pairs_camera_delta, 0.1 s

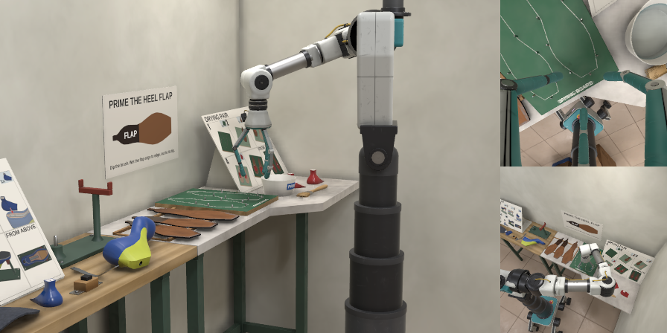R 26 20 2472, 0 98 19, 100 -1 5, 78, tips 0 -46 199, 39 22 199, -40 23 199. Base. Camera 543, -1 -99 -17

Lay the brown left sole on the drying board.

position x=-51 y=+12 z=-46 rotation rx=-0.1 ry=-8.9 rz=-1.1 grip=+2 thumb thumb_x=+0 thumb_y=+0 thumb_z=+1 index index_x=+2 index_y=+1 index_z=+1 middle middle_x=-1 middle_y=+0 middle_z=+1 | base forward=+0 left=+0 turn_left=+0.0
